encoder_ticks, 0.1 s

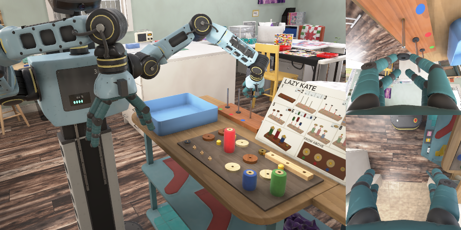R joints 120 13 -101 68 119 -97 -36, 508 -43 1154, 0 0 -100, 0 100 0, 112, tips 19 -66 131, 19 66 131, -19 66 131, -19 -66 131. L joints -4 122 -57 76 103 -63 25, 128 783 980, -51 39 -77, -61 -79 1, 22, tips 18 19 131, 19 -19 131, -19 -13 130, -19 12 129. Torso joints 703. Base. Camera 1049 -229 1408, -80 48 -37, 53 85 -5
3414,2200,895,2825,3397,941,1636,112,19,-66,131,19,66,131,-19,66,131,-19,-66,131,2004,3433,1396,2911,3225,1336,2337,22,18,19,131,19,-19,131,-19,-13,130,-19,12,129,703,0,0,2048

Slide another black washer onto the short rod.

3414,2199,895,2824,3397,940,1636,112,19,-66,131,19,66,131,-19,66,131,-19,-66,131,1995,3417,1401,2907,3216,1342,2348,7,18,15,130,18,-12,129,-19,-14,129,-19,12,129,703,0,0,2048
